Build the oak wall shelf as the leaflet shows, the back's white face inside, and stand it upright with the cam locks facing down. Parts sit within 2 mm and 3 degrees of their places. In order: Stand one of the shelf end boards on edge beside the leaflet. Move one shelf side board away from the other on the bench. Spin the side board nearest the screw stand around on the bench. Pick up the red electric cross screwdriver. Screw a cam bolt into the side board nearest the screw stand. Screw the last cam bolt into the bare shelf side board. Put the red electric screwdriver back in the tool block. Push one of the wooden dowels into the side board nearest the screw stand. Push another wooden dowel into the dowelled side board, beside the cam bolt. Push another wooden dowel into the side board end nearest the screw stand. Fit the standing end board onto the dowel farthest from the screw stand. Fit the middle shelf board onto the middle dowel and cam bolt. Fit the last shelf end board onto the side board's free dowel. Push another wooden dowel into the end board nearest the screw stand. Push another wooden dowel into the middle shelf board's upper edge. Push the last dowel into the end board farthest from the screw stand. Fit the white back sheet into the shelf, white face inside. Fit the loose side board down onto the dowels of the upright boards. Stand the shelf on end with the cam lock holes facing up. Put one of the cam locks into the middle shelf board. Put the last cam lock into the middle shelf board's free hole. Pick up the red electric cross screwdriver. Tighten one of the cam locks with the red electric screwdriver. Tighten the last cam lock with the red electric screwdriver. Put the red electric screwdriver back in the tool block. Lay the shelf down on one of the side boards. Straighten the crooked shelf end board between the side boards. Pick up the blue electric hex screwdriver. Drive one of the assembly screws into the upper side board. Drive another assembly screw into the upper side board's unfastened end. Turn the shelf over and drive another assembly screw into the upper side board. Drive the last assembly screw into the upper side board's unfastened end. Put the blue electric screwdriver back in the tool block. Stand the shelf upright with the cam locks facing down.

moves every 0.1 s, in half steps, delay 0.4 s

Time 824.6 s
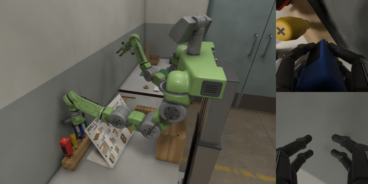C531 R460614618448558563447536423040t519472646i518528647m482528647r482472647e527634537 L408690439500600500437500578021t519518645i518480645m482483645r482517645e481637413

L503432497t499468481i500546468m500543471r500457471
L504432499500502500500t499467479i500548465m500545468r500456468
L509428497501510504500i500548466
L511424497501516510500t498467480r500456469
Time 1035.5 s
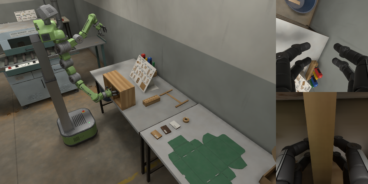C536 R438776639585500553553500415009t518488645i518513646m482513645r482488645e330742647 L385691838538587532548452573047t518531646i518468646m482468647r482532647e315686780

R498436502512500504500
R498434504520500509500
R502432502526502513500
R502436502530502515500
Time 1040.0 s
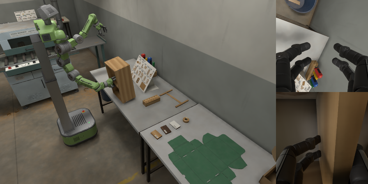C536 R445750643585505553496600497008t518493643i518517647m482517647r482493644e326735650 L385691838538587532548452573047t518531646i518468646m482468647r482532647e315686780

R496494500496500504500
R496496500496500504500
R496498502498500502500
R494500502
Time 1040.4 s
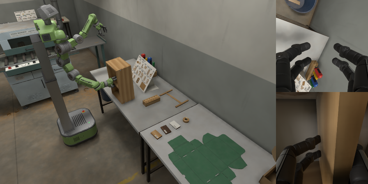C536 R446751643585512552490599494008t518493643i518517647m482517647r482493644e326734650 L385691838538587532548452573047t518531646i518468646m482468647r482532647e315687780

hold
hold
hold
hold
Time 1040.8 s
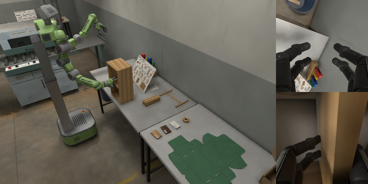C536 R446754643584516551486599491008t518493643i518517647m482517647r482493644e326734650 L385691838538587532548452573047t518531646i518468646m482468647r482532647e315686780

R496500502500500500500t500516491i500468484m500468484r500525486
R496502500t500501500i500499500m500499500r500501500
Rt500499500i500501500m500501500r500499500
Rt500499500
R496506502t500498499i500499499m500500499r500498499
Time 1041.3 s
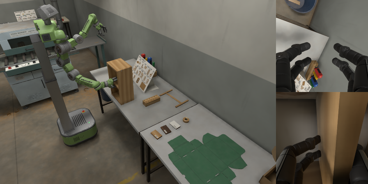C536 R446754643584516551487599491009t518493643i518517647m482517647r482492644e327734650 L385691838538587532548452573047t518531646i518468646m482468647r482532647e315687780

Rt500497500i500500499r500498500
Rt500488501i500506499m500506499r500488501
Rt500485503i500507499m500507500r500483502
Ri500505500m500505500r500486502
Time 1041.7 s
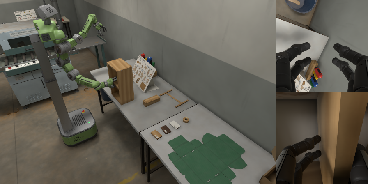C536 R446754643584516551487599491014t518491644i518521648m482520648r482491644e327734650 L384691838538587532548452573047t518531646i518468646m482468647r482532647e315686780

Rr500493501
R498502500
R500504498
Ri500499500
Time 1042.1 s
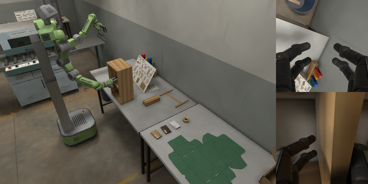C536 R446754643584516551487599491032t518478646i518526647m482525647r482478646e327734650 L385691838538587532548452573047t518531646i518468646m482468647r482532647e315687780

hold
R498498500
hold
hold
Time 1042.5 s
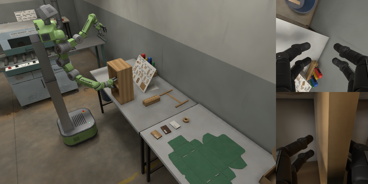C536 R446755643584516551487599491036t518475646i518527647m482526647r482474646e327734650 L385691838538587532548452573047t518531646i518468646m482468647r482532647e315687780

R484498491
R469498481
R459498477
R457498477
R459498475
R459500475
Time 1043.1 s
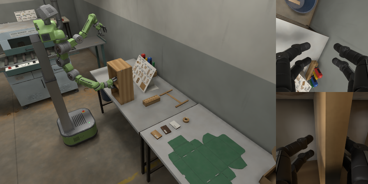C536 R444755642584516551487599491035t518475646i518526647m482526647r482474646e327734650 L385691838538587532548452573047t518531646i518468646m482468647r482532647e315686780

R457498475
R455498472
R449498468
R441500466
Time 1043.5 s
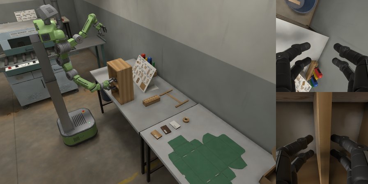C536 R435755636584516551487599491035t518475646i518526647m482526647r482474646e323734651 L384691838538587532548452573047t518531646i518468646m482468647r482532647e315686780

R441498466
R447498468
R467498479
R486500492500500500500
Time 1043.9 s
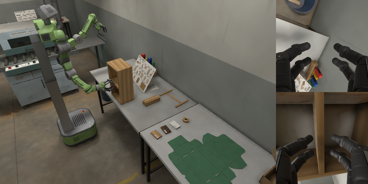C536 R425755630584516551487599491035t518475646i518526647m482526647r482474646e320734653 L385691838538587532548452573047t518531646i518468646m482468647r482532647e315686780

hold
hold
hold
hold
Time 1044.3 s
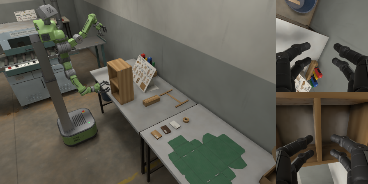C536 R416755625584516551487599491035t518475646i518526647m482526647r482474646e319733654 L384691838538587532548452573047t518531646i518468646m482468647r482532647e315686780

hold
R500496498
hold
hold
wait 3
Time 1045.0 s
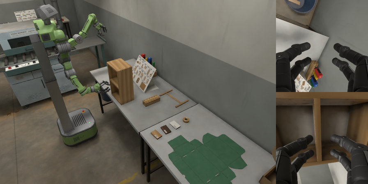C536 R416755625584516551487599491035t518475646i518526647m482526647r482474646e319733654 L384691838538587532548452573047t518531646i518468646m482468647r482532647e315686780

hold
hold
hold
hold
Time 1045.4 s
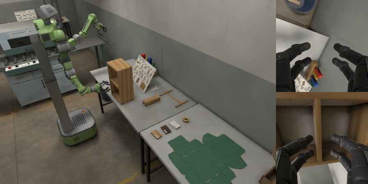C536 R416755625584516551487599491035t518475646i518526647m482526647r482474646e319733654 L385691838538587532548452573047t518531646i518468646m482468647r482532647e315686780

hold
hold
hold
hold
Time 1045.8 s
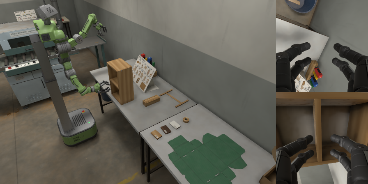C536 R416755625584516551487599491035t518475646i518526647m482526647r482474646e319733654 L384691838538587532548452573047t518531646i518468646m482468647r482532647e315686780

done
